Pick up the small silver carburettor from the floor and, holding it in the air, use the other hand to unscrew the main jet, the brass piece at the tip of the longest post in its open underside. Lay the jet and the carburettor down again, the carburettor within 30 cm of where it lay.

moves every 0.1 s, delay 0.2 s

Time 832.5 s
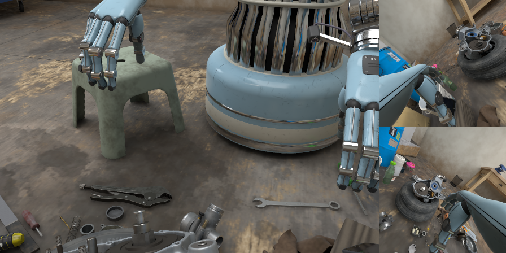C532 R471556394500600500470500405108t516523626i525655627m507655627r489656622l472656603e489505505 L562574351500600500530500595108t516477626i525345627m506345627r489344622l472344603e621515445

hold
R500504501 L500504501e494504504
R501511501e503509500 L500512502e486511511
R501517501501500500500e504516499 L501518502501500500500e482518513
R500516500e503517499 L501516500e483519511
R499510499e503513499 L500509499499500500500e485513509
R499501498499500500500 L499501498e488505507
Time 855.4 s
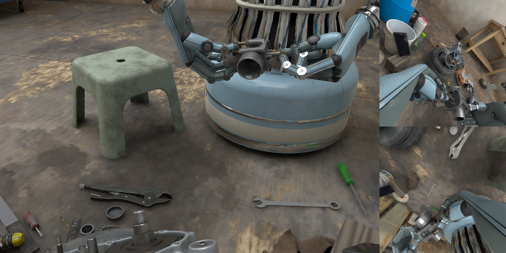C532 R523555411598498482505598517027t516571626i525615628m506614627r489607622l472610606e445452429 L548553400409513540527445579000t516424626i519409626m507430568r490435558l478438551e664492420

L500500501519498491500e480472447
L500499501517499492500i500504500e469466440
L500499499516499492500e460461438
L501500498515498492500e454459443
L501499498515498492500e451460451
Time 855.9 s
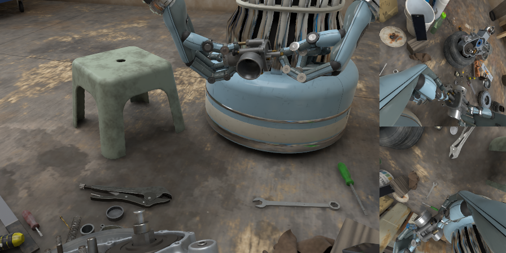C532 R523555411598498481505598516027t516571626i525615628m506614627r489607622l472610606e445452429 L548554401409512540512416552000t516422625i519410626m507430568r490435558l478438551e655478389

L501499497512499493500e461468466
L501500496
L501500497501500498500
hold
hold
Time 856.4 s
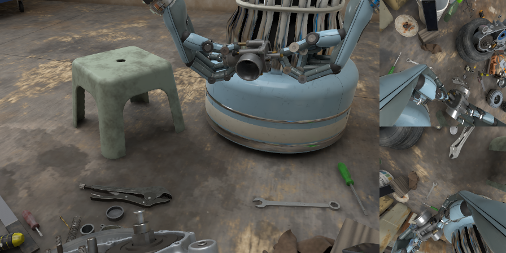C532 R523556411598498481506598517027t516571626i525615628m506614627r489607622l472610606e445453429 L548554400410513540501405532000t516422625i519410627m507430568r490435558l478438551e636462369

Li500502499m500501500r499500501l500500501
Lt500501500i499495500m500500502r500501506l501501505
Lt500505501i498487501m500501507r500501512l502502510
Lt500506501i498486501m500501512r500500508l501501505
Lt499505501i498489500r500500503l500500502
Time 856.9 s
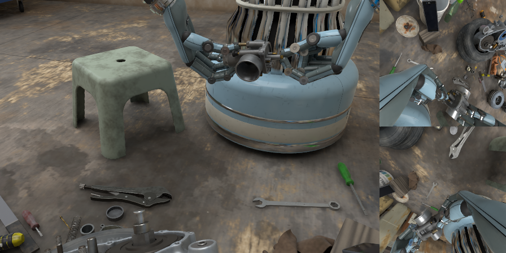C532 R523556411598498481505598517027t516571626i525615628m506614627r489607622l472610606e445452429 L549554400410514540499405532000t517423625i518407627m507430569r490437562l479439555e636461369

Li499495500m500501505r500500503l501500502
Li500499500m500500503l501500503
Lt500499500
L500500500490502505500r500500502l501500502
L499500498471504513500e522533523
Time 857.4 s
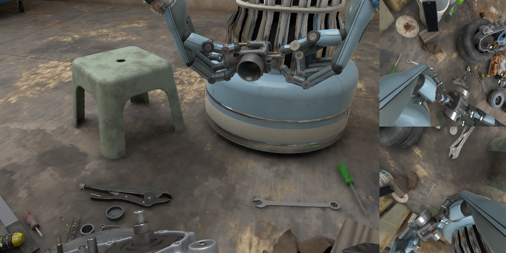C532 R523556411598498482505598517027t516571626i525615628m506614627r489607622l472610606e445452429 L549554400410514540499405532000t516429627i516394627m507432580r491437570l479439562e636461369

L499500496458506519500
R500499500 L500498497454506521500e519548536
L501498499453506522500
L500498501453507522500e495544528
L500498502454507522500
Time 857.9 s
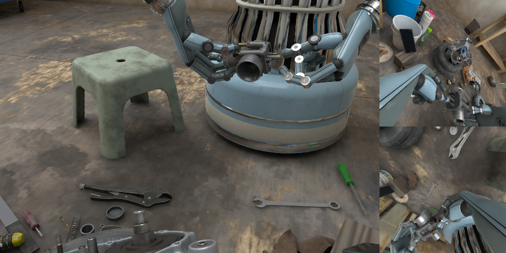C532 R523556411598499482505598517027t516571626i525615628m506614627r489607622l472610606e445452429 L548554398410515540526446580000t516429627i516394628m507431581r491437572l480440563e644477380

L499498502454507522500e477540521
L499498504465505517500
L499499504483503509500
L500499501
hold
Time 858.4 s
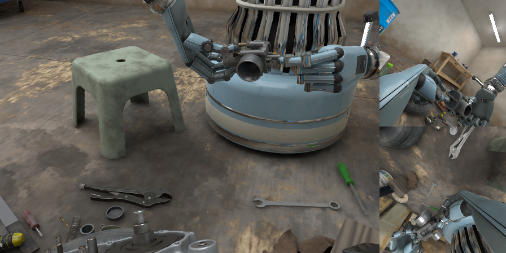C532 R523556411598499482505598517027t516571626i525615628m506614627r489607622l472610606e445452429 L548553399410514540543525587000t516429627i516394628m507431581r491437572l480440563e637498392

hold
L499498502500499498500
L499496503499498496500
hold
hold
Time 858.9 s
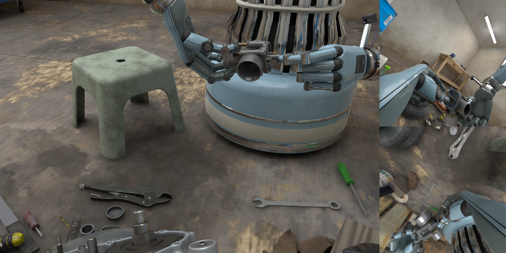C532 R523556411598498482505598517027t516571626i525615628m506614627r489607622l472610606e445452429 L548553399409516539542526587000t516428627i516394628m507431581r491437572l480440563e637498393

hold
hold
L499499500499500501500t500495500i500505500
Lt500492499
Lt500492499i501505500
Lt500497499i501505500
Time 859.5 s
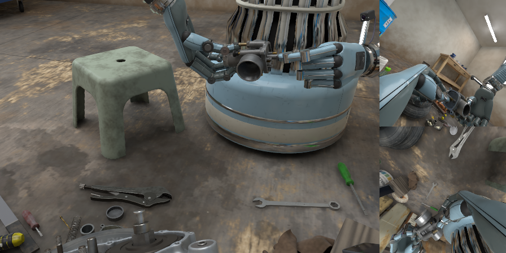C532 R523556411598498482505598517027t516571626i525615628m506614627r489607622l472610606e445452429 L548552399409517538542527587000t516428627i517396628m507430581r491437572l480440563e638498393

Lt499500499i500505500
Li500505500
Li501505500
Lt499494499i501505500
hold
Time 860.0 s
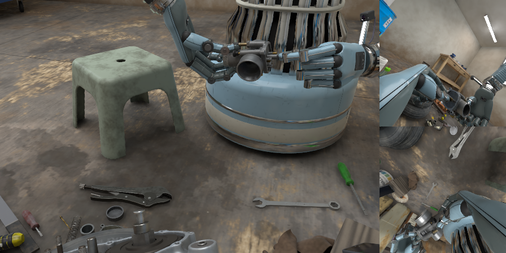C532 R523556411598498482505598517027t516571626i525615628m506614627r489607622l472610606e445452429 L548552399409517538542527587000t517426627i517402628m507431581r491437572l480440563e638498393

Li500501500
Lt499498499i500503499m500502500r500500499l500500499
Lt499496498i501506498m500502497r500500496l501500497
L500500501502500499500t499493497i501509497m500501496l501500496
L500500501512498494500i501507498m500501496r500500496l501500496
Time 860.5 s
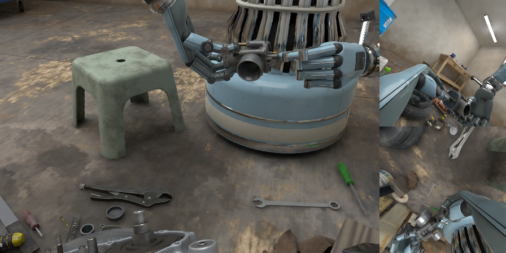C532 R523556411598498482505598517027t516571626i525615628m506614627r489607622l472610606e445452429 L548552399409517538542527587000t517425627i518404628m507429581r491437572l479440563e638498393

L501500500524495489500i501507498m500501496r500500496l501500496e514482491
L501500500531494487500m500501496r499500496
L500500500535493485500r499500496l501500497
L500500500538493484500m500501496r499500496l500500497e511469483
L500500501540493483500
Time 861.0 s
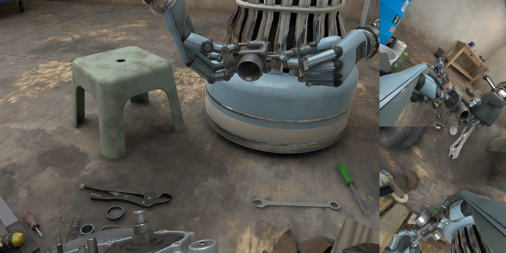C532 R523556411598498482505598517027t516571626i525615628m506614627r489607622l472610606e445452429 L548553399409517538536486592000t516423626i519406627m507429578r491437564l480440556e643491390

L501500502539493483500m500501496r500500496l500500497e497466475
L501499502534494485500
L500500501521497491500m500501496r500499498l500499498
hold
Lm500501496r499498499l500498499
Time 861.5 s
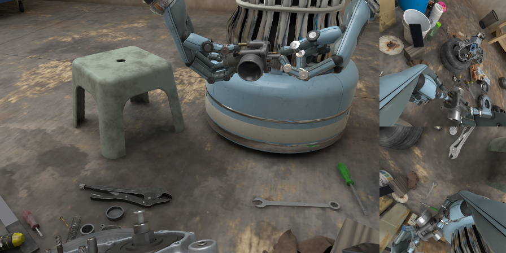C532 R523556411598498482505598517027t516571626i525615628m506614627r489607622l472610606e445452429 L548553400409517538511423563000t516423626i519406627m507429575r491438559l479439552e645474379

Lt500497499i500505499m500500496
Lt500498499i500503499m500500498
Lt500499500i500501500m500500501r500501500l500501500
Lt500501500i500499500m500500502
Lt500503500i500497500
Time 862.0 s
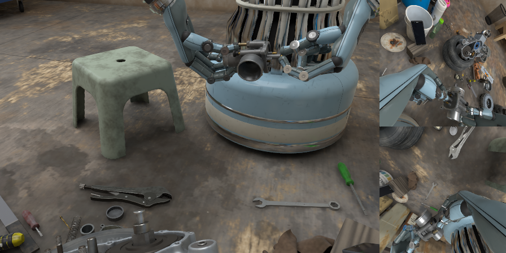C532 R523556411598499482504598517027t516571626i525615628m506614627r489607622l472610606e445452429 L548553400409517538511421561000t516424626i518406627m507429571r490436558l478437551e644472377

Lt500504502i500495500
Lt500507501i499490500m500502504r501502504l501500502
Lt500503501i498492500m500501505r500500508l502502505
L500499500t500497498m500500503r500500506l502501507
Li499500500m500500502r500500504l501500503
